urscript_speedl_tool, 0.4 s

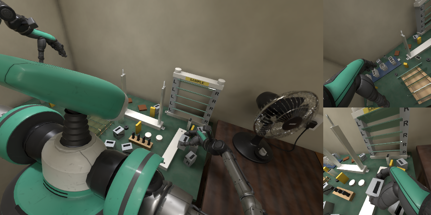R 177 605 513, -74 64 20, 35 11 93, 44, tips 15 17 124, 24 74 125, 6 78 125, -10 42 56, -22 42 51. L -478 310 703, 0 100 0, -39 0 -92, 96, tips 15 12 123, 21 -106 124, 4 -106 125, -13 -107 122, -28 -104 102. Base. Camera 721, 6 62 78, 99 -10 0

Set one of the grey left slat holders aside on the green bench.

speedl(in_tool([-0.067, -0.119, -0.010, 0.55, -0.07, -0.46]), a=5) # right
rq_move(176) # right
set_thumb([0.000, 0.000, 0.000]) # right
set_index([0.000, 0.000, 0.000]) # right
set_middle([0.000, 0.000, 0.000]) # right
set_ring([0.000, 0.000, 0.000]) # right
set_little([0.000, 0.000, 0.000]) # right
speedl(in_tool([0.000, 0.000, 0.000, 0.00, 0.00, 0.00]), a=5) # left
rq_move(0) # left
set_thumb([0.000, 0.000, 0.000]) # left
set_index([0.000, 0.000, 0.000]) # left
set_middle([0.000, 0.000, 0.000]) # left
set_ring([0.000, 0.000, 0.000]) # left
set_little([0.000, 0.000, 0.000]) # left
set_base([0.000, 0.000, 0.000])
